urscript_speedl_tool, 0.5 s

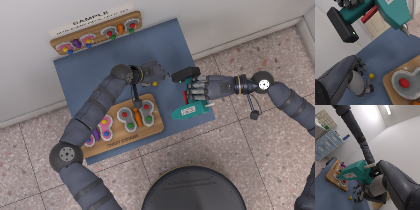R 114 1220 213, -72 68 8, -68 -69 -24, 22, tips 16 26 125, 21 64 125, 4 63 125, -12 61 122, -28 60 108. L -15 1361 283, 0 100 -1, -94 0 -34, 13, tips 17 -27 106, 17 -67 108, 6 -44 74, -10 -41 66, -21 -39 60. Base. Camera 2164, 0 99 14, 100 0 0

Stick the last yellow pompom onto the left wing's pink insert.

speedl(in_tool([0.000, 0.000, -0.001, 0.00, 0.00, 0.00]), a=5) # right
rq_move(237) # right
set_thumb([0.000, 0.000, 0.000]) # right
set_index([0.000, 0.000, 0.000]) # right
set_middle([0.000, 0.000, 0.000]) # right
set_ring([0.000, 0.000, 0.000]) # right
set_little([0.000, 0.000, 0.000]) # right
speedl(in_tool([0.000, -0.002, 0.005, 0.00, 0.00, 0.00]), a=5) # left
rq_move(220) # left
set_thumb([0.000, 0.000, 0.000]) # left
set_index([0.000, 0.000, 0.000]) # left
set_middle([0.000, 0.000, 0.000]) # left
set_ring([0.000, 0.000, 0.000]) # left
set_little([0.000, 0.000, 0.000]) # left
set_base([0.000, 0.000, 0.000])
